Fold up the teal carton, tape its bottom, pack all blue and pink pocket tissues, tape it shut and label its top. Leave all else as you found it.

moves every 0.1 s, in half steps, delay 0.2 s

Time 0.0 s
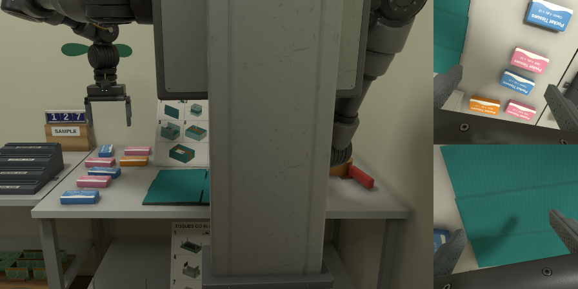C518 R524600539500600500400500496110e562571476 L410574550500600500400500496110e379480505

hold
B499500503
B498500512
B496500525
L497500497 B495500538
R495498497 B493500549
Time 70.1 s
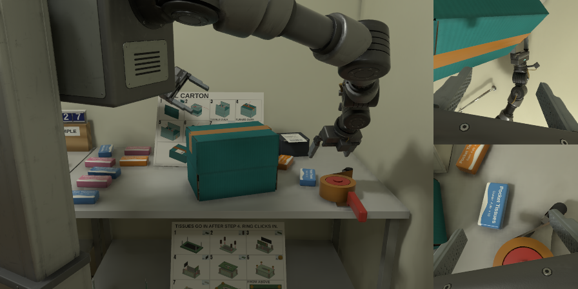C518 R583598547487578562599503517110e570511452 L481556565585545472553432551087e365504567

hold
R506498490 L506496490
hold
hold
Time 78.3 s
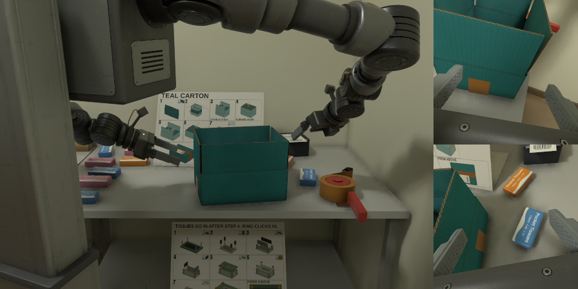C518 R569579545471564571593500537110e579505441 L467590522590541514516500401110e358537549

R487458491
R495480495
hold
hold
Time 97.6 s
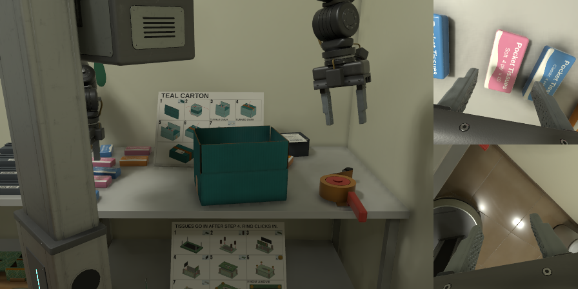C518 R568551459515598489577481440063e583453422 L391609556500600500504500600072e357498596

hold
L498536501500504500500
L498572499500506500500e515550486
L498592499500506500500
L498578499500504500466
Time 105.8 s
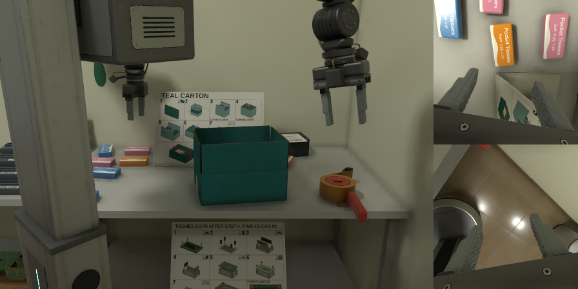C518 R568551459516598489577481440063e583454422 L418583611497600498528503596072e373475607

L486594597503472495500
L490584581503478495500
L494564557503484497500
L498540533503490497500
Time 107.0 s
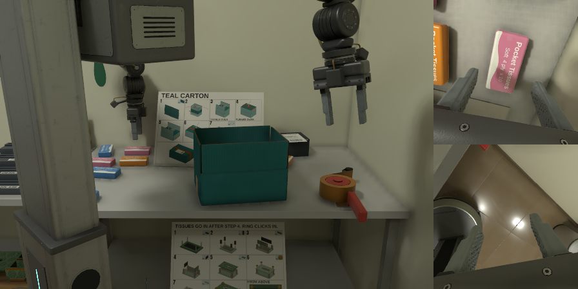C518 R568551459515598488577481440063e583454422 L413608638500600500502500600072e385492607

L498586501
L500568500500500500466
L500534500
hold
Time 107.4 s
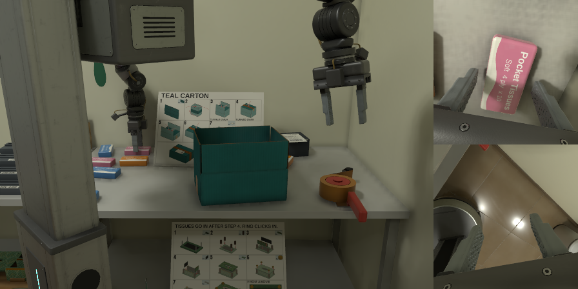C518 R568551459515598489577481440063e583454422 L412623638500600499502501600072e392503604

hold
hold
L500500500
hold
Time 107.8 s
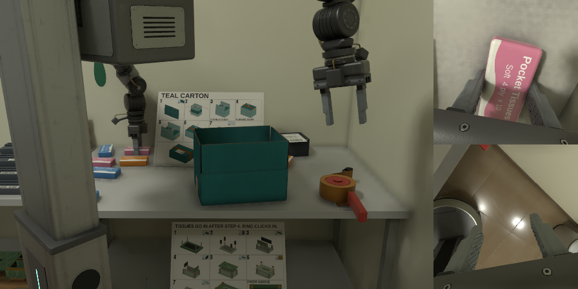C518 R568551459515598489577481440063e583454422 L412626638500600499502501600052e394507602

hold
L499476498500502500500e488470511
L498434494502506499500
L498396484502512499500
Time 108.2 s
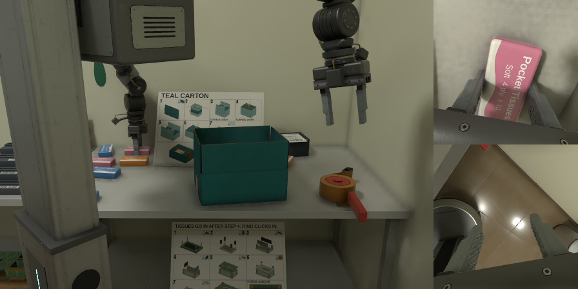C518 R568551459515598488577481440063e583454422 L412626638500600500502500600052e394507602

L500382467500520500500
L507384447498528501500
L514388428498536501500e441416505
L522398410498538501500
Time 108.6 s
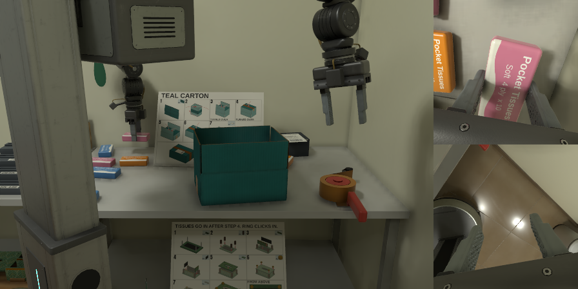C518 R568551459515598488577481440063e583454422 L412607634500600501512499599052e383492607

L533410396498538501500
L545424389498536501500
L560432387498536501500
L572442388499536502500
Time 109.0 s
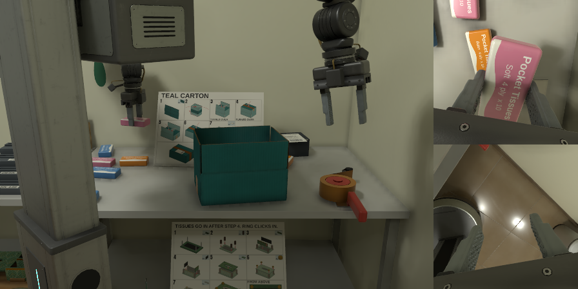C518 R568551459515598488577481440063e583454422 L417588616501600501535499594052e372478606

L582450394499536502500e582484520
L597456396498536501500e613486520
L603462405498534501500e632486515
L613468409500532500500e649488509
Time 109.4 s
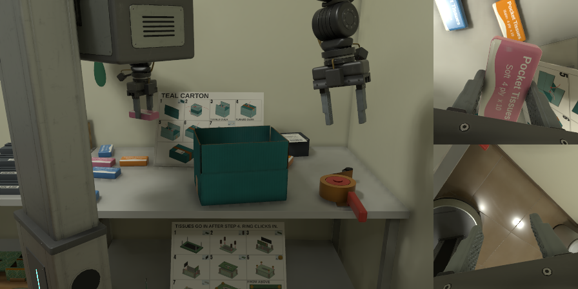C518 R568550459516598488577481440063e583453422 L429578598500600501554499584052e380474609

L616470414500532500500e656490497
L619476417500532500500e661488483
L622478421498532501500
L624480422500532500500
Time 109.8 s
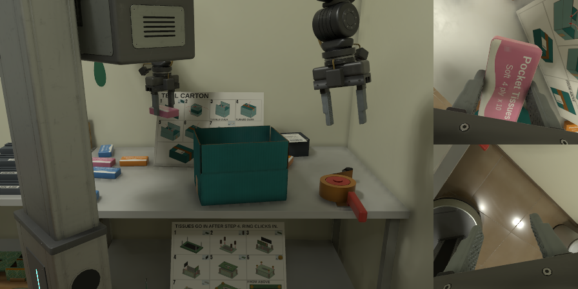C518 R568551459515598488577481440063e583454422 L453570578500600500573500568052e407472610

L622482423500530500500
L622486423499532498500
L622492423499532498500e629494431
L620502419499534498500
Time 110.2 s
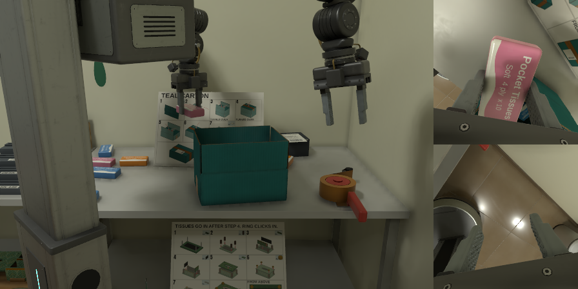C518 R568551459515598488577481440063e583453422 L477567563500600500586500551052e437470603

L617512418500536500500
L607522418500536500500
L592530424499534498500
L567530441499526498500
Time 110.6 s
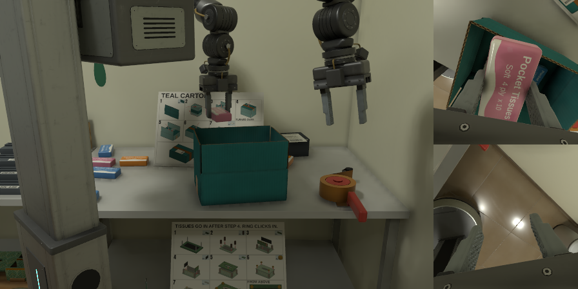C518 R568551459516598489577481440063e583454422 L500568547499600500596501529052e460470588

L546524461499518498500
L524514481501510498500
hold
hold
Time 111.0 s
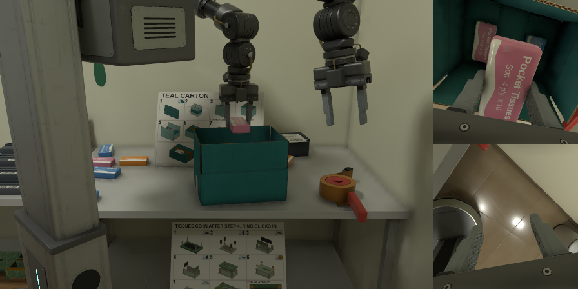C518 R568551459515598489577481440063e583454422 L513573536500600500599500514052e473475574

hold
L500500500
L500508500e505500495
L500546500e505528488
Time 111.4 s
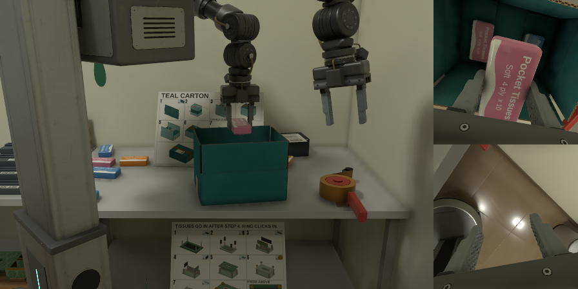C518 R568551459515598488577481440063e583454422 L513573536501600500599499512052e474476573

L500586500e504560483
L498616499e502584477
L500618500500500500500e501584471
L500618500e498584468
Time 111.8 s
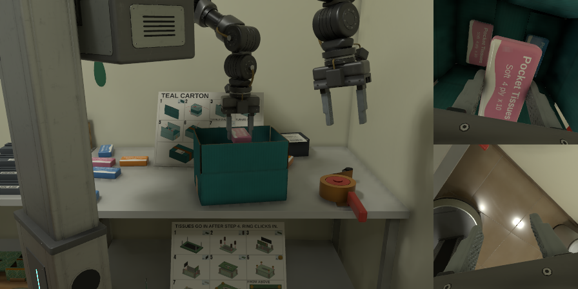C518 R568551459515598489577481440063e583453422 L513581536500600500599500513052e475481571

L500614500e491590465
L498608501e485592465
L498600501e480590464
L500586500e484578461
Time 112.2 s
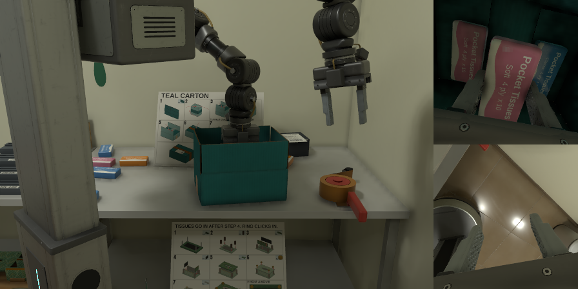C518 R568551459515598489577481440063e583454422 L514604536499600500599501513052e475497565

L500572500499500498510
L500542500499500498508
L500518500
hold
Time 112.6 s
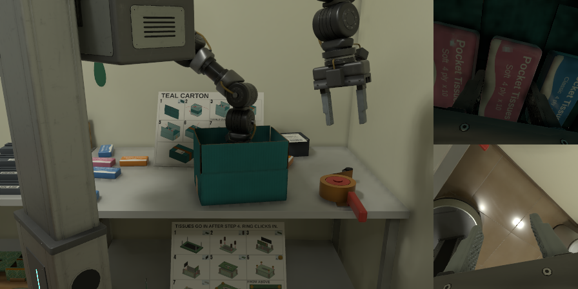C518 R568551459515598489577481440063e583454422 L513623536500600500599500513052e472513557

L500492500
L500460500
L500422500
L500388500
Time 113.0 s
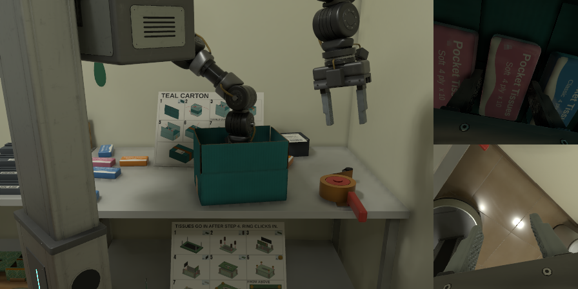C518 R568551459515598489577481440063e583454422 L513623536500600500599500513060e471514556

L498370501
L498358501
L496354501501498502512e505402544
L483358505501490502500e499402544
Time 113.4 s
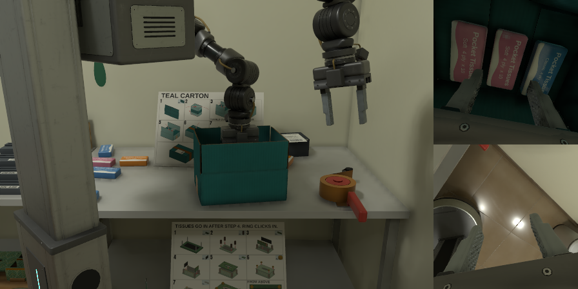C518 R568551459515598488577481440063e583454422 L513601536501600500599499513060e472502566

L462370512501482502500e488396549
L431396522499472502500e470406558
L403424533499466502500e455414564
L378462540499460502500e430454574
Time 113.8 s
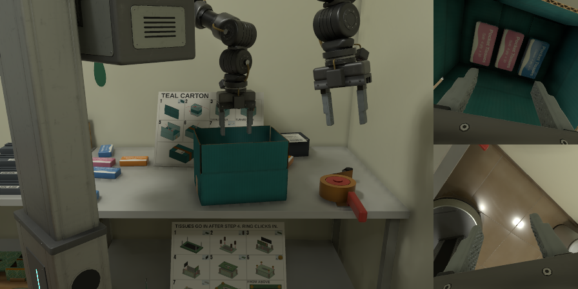C518 R568551459515598489577481440063e583454422 L509575537501600500598499520072e471484576

L361488546499458502500e413484578
L355510548499458502500
L354524550499460502500
L356534550501460502500
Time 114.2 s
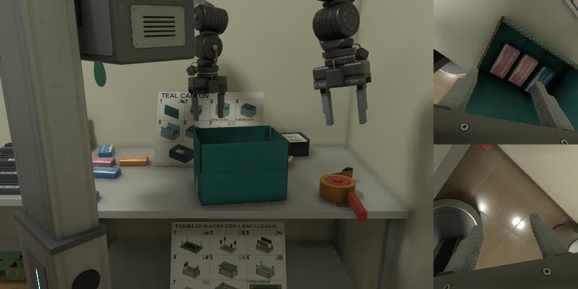C518 R568551459515598489577481440063e583453422 L486568545501600500589499545072e459473589

L358540549501460502500
L360546549500460500500e362540550
L362550548498462501500e341544541
L362552548500462500500e326546529
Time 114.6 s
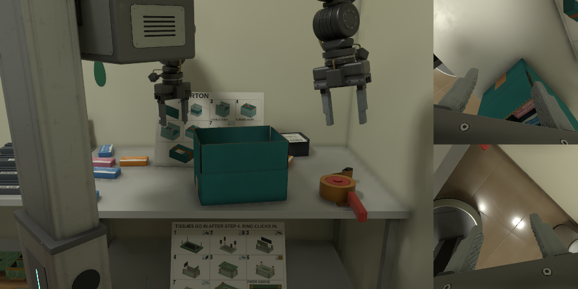C518 R568551459515598489577481440063e583453422 L462573554500600500576499565072e436479602

L361556546501462502500
L365560545500462500500
L368562543500462500500
L370568540500460500500
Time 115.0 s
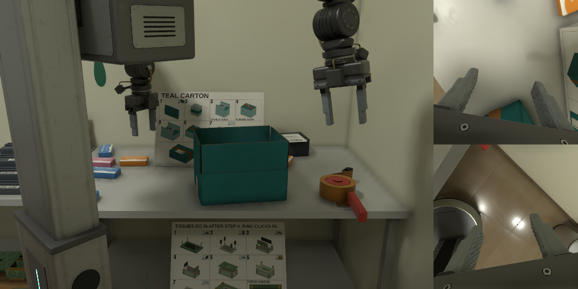C518 R568551459515598489577481440063e583454422 L431585564500600500554500584072e403487609

L373572537500460500500
L389574533500464500500
L406568529500470500500e422500469
L435552521502478499500e458500482
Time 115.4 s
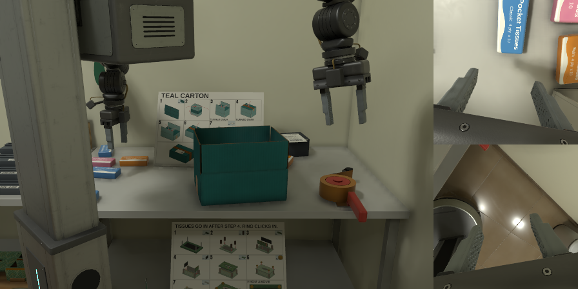C518 R568551459515598489577481440063e583454422 L406599572500600500530500595072e369491603

L460534513501486498500
L483516505499492498500
hold
hold
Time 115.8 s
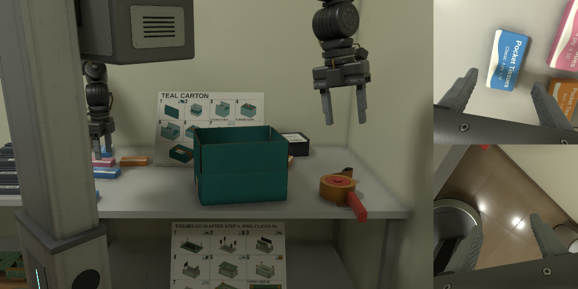C518 R568551459515598489577481440063e583454422 L394608575500600500517500599072e358491598

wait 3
L502500499
hold
L502500499
hold
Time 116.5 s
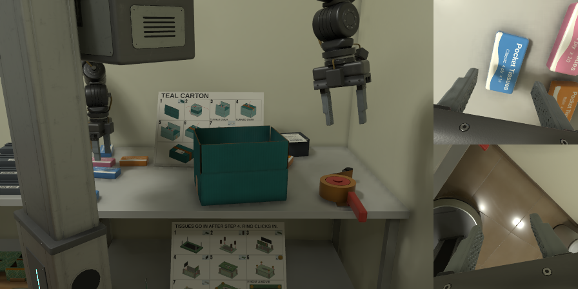C518 R568551459515598488577481440063e583454422 L394608575500600500516500599072e357491598

hold
hold
L500536500
L500574500
L499592498500502500500
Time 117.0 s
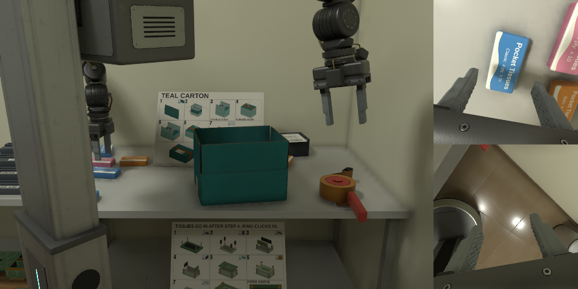C518 R568551459515598488577481440063e583454422 L394609576500600500516500599072e358491598

L500580500500502500466
L500548500
L499520498
hold
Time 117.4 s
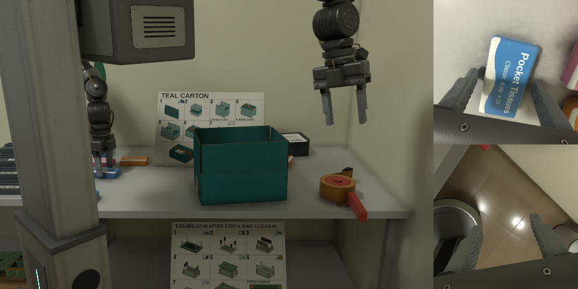C518 R568551459515598488577481440063e583454422 L394625576500600500517500599064e364501598

hold
hold
hold
hold
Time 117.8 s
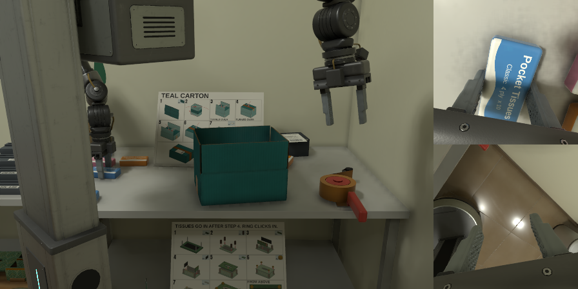C518 R568551459515598489577481440063e583454422 L394626575500600500517500599052e365503597

L500492500
L504458499501504502500
L512418497501512502500e481446513
L527394493499520502500e488436518
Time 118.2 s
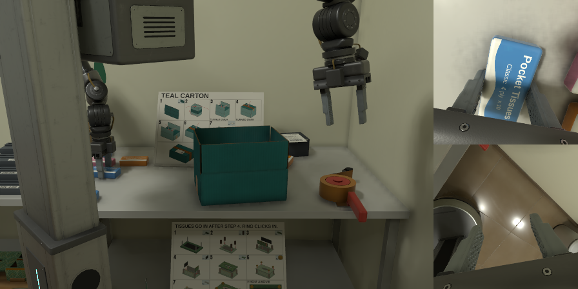C518 R568551459515598488577481440063e583454422 L394625575500600500517500599052e365503597

L544392486499528504500
L567400478498534507500
L586408472498540507500
L601416467498540507500
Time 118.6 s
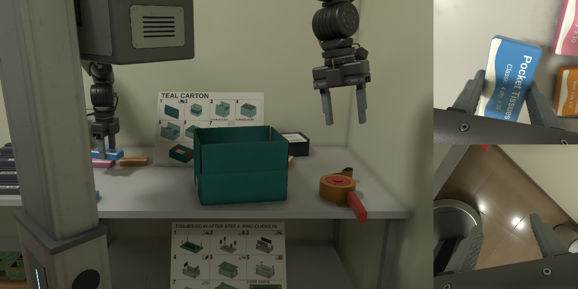C518 R568551459516598488577481440063e583454422 L400605573498600500531501595052e363493600

L611422465498538507500e657486540
L617430459498536507500e685484528
L621434456498534507500e692476514
L622438454497534505500e687470495
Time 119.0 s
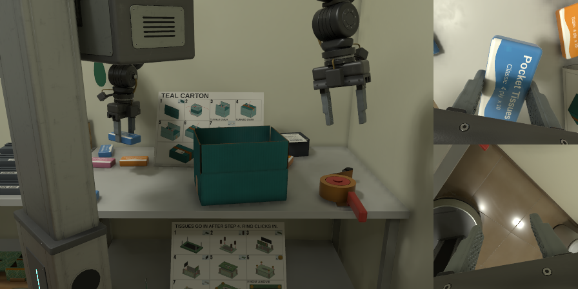C518 R568551459516598488577481440063e583454422 L417591568495600499551503586052e383490607

L620442452497534505500e675462481
L622446452497534505500e672442470
L620452452497532505500e658438457
L624456451495532505500e641442447
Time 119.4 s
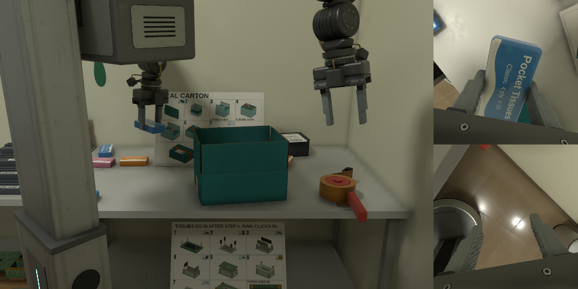C518 R568551459515598488577481440063e583454422 L443577558491600499572507569052e418484607

L623460449495534505500
L625468449495536503500
L625478449495536503500
L626494451493536504500e601476420
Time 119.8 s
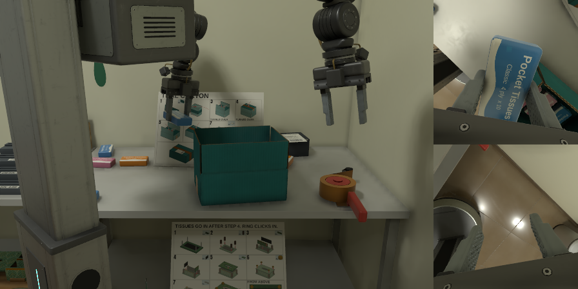C518 R568551459515598488577481440063e583454422 L467569549487599499585512551052e447473598

L626508453493538504500e600474408
Re500494500 L614522460493538504500
L597528467494532502500
L566524477496524501500
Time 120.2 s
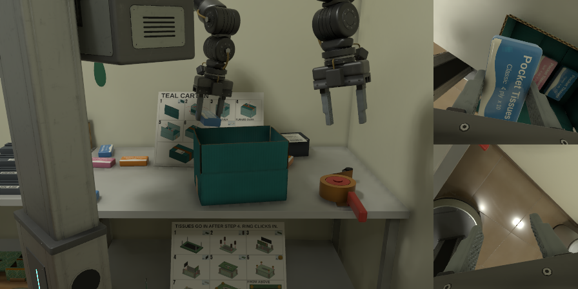C518 R568551459516598488577481440063e583454422 L492569539483598498595517528052e467469582

L542520487498516499500
L517510495
hold
L500500500500500500500
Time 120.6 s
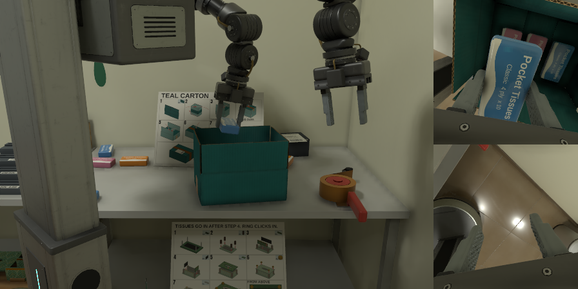C518 R568551459515598488577481440063e583453422 L504573535481598498597519512052e477471569

hold
hold
hold
hold
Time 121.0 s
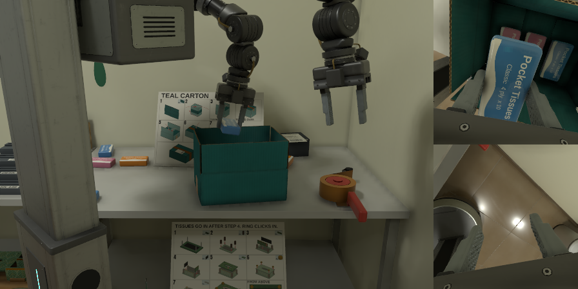C518 R568551459515598488577481440063e583453422 L505573535481598498597519512052e478471569

hold
L497500503
hold
hold
hold
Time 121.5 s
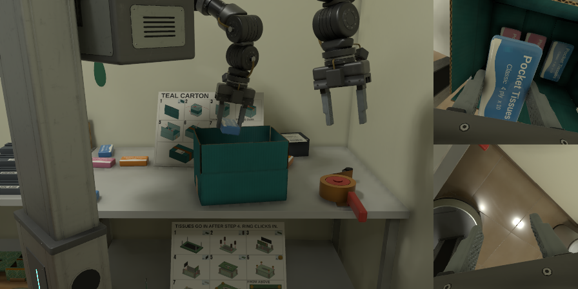C518 R568551459515598489577481440063e583453422 L504573535481598498597519512052e478471569

L489548499
L481596497
L472630497
L477628498
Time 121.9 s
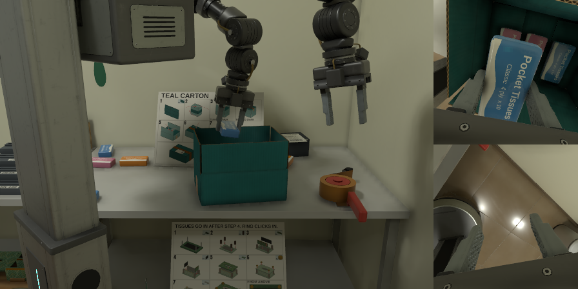C518 R568551459515598489577481440063e583453422 L503579535481598498597519512052e478473569

L477620498
L478610495e477602481
L481596497e471596485
L481582499500498500511e471584485
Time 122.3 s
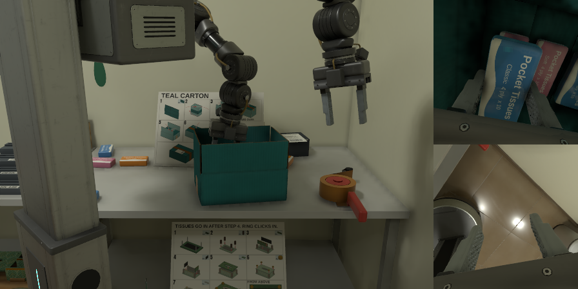C518 R568551459515598488577481440063e583453422 L499603534481598497597519512052e476492565

L490548501e483548490
hold
hold
L502494499
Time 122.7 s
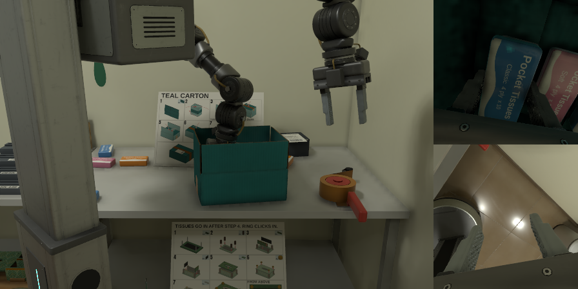C518 R568551459515598489577481440063e583453422 L496616534481598497597519513060e471508562

L506464500
L513426501
L521394503
L523380502
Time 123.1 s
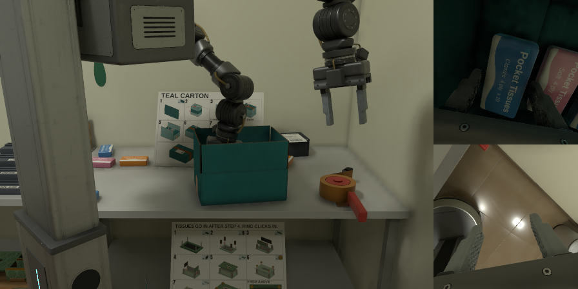C518 R568551459515598489577481440063e583453422 L496614534481598497597519513063e472507563

L522368505500498500500e517402527
L515364509502496499509e513382528
L494372518502486499500e503378534
L467394525504476499500e479396547
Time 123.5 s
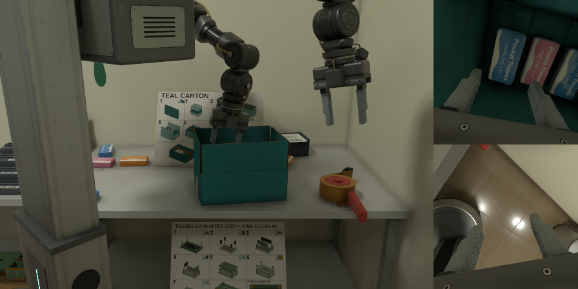C518 R568551459515598488577481440063e583453422 L501589535482598498597518514063e474492569

L432422540505466497500e448430571
L402450552507462496500e425458584
L380480562505460497500
L373498566505460497500
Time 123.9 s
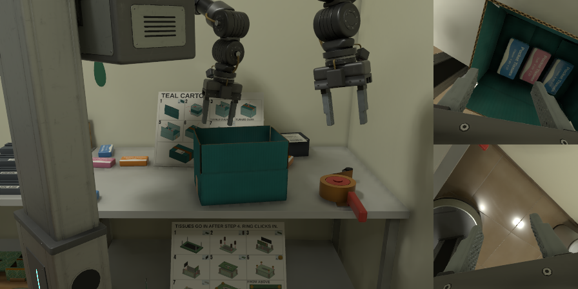C518 R568551459515598489577481440063e583453422 L493570540485599498594515530072e470472578

L369516567503462497500
L369520567505464497500
L371524567503466497500e366518566
L371528569503466497500e352524557
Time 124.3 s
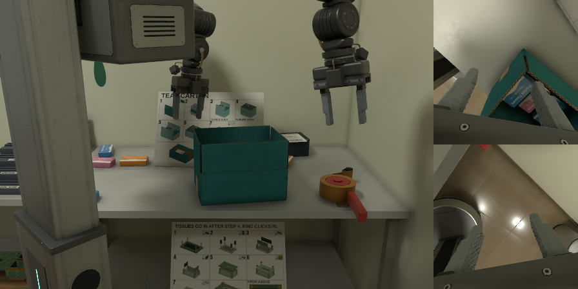C518 R568551459515598488577481440063e583453422 L469569553488599498583511554072e450471596

L374532570503466497500
L374534570503468497500
L376536570503468497500
L376540570503468497500
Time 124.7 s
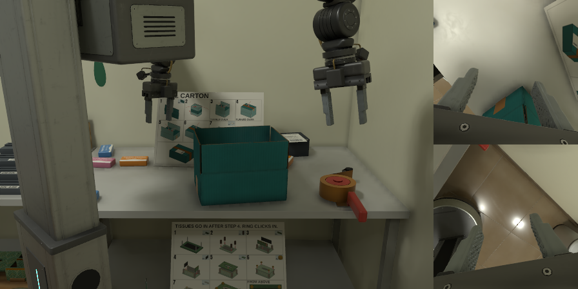C518 R568551459515598489577481440063e583453422 L444575567491600498569507572072e421476608

L378544571505468495500
L380548571505468495500
L382552570503466495500
L386558569503466495500
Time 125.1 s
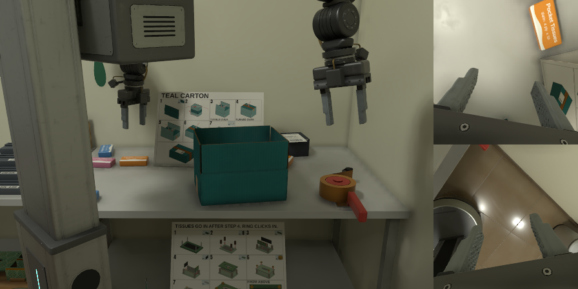C518 R568551459515598489577481440063e583453422 L420583581494600499552504585072e385479609

L388566569503466495500
L392572563503468495500
L407572555501470496500
L421568545501474496500
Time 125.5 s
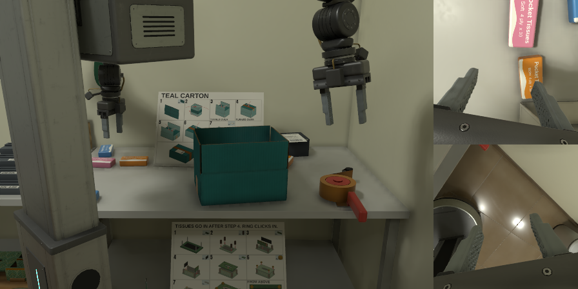C518 R568551459515598489577481440063e583453422 L398595594497600499531501595072e359481601

L446550533501480496500
L466532519501486498500
L486514508
hold
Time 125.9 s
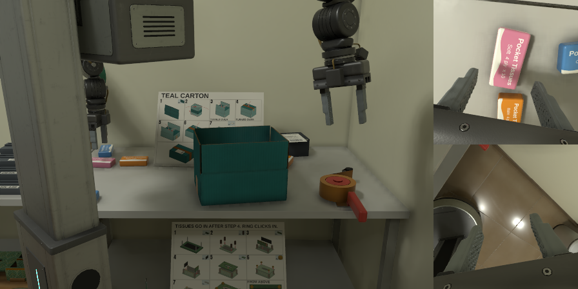C518 R568551459515598489577481440063e583453422 L383607602500600499515501599072e352483597

hold
hold
hold
L502500499
hold
